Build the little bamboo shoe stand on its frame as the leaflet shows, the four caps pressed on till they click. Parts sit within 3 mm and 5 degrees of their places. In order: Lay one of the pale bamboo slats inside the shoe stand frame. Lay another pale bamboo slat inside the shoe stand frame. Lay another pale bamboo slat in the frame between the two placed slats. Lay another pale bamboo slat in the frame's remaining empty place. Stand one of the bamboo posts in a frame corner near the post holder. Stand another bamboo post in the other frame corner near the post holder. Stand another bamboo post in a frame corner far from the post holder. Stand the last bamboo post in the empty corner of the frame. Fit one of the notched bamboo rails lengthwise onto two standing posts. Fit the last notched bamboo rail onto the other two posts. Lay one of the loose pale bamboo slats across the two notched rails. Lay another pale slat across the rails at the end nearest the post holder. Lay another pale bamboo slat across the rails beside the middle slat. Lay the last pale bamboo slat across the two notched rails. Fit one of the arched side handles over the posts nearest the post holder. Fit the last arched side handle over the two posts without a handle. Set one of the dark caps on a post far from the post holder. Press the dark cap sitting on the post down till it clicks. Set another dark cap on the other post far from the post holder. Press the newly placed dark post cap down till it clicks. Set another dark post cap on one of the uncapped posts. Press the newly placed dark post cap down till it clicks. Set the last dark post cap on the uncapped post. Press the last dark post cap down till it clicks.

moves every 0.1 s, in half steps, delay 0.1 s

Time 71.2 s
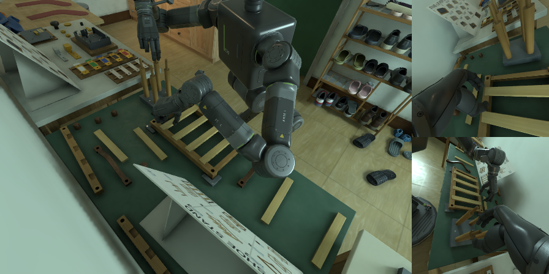C549 R458609452500600500528500404034t515522624i524571625m506572625r490540566l478539560e451608535 L475637385496600509598505481034t515478624i524428626m507429625r490460565l478461559e559624336

L476486446505460504500
L476488446505460504500
L476490446505460504500
L476490446503460505500
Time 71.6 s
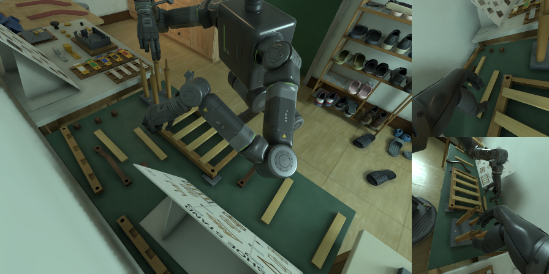C549 R458609452500600500528500404034t515522624i524571625m506572625r490540566l478539560e451608535 L469635373491599511599508509034t515478624i524428626m507429625r490460566l478461559e560623335

L476490446503462505500
L476490446503462505500
L476492446503460505500
L476494446502460507500
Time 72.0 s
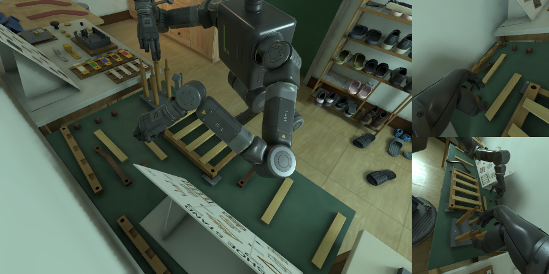C549 R458609452499600500528500404034t515522624i524571625m506572625r490540566l478539560e451608535 L464633362485598511593510536034t515478624i524428626m507429625r490460566l478461559e559624336

L476494446501460506500
L476496446501460506500
L476498446502460507500
L479500446502460507500e483502505
